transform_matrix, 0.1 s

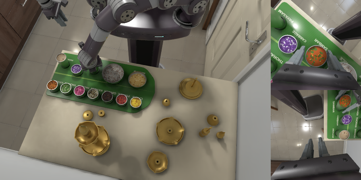R 60 -411 195, -4 20 -98, 100 1 -4, 20. L 221 -263 45, -32 -13 -94, -38 93 0, 72. Base. Camera 754 23 1007, -40 -5 -92, -9 100 -1
right matrix: -0.005 0.999 -0.039 0.060 0.980 0.013 0.197 -0.411 0.197 -0.037 -0.980 0.195; gripper: 0.020
left matrix: -0.870 -0.377 -0.319 0.221 -0.352 0.926 -0.134 -0.263 0.346 -0.004 -0.938 0.045; gripper: 0.072
base: 0.000 0.000 0.000

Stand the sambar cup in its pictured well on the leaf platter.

right matrix: -0.005 0.999 -0.039 0.060 0.980 0.013 0.196 -0.411 0.197 -0.037 -0.980 0.195
left matrix: -0.870 -0.377 -0.319 0.221 -0.352 0.926 -0.134 -0.263 0.346 -0.004 -0.938 0.054
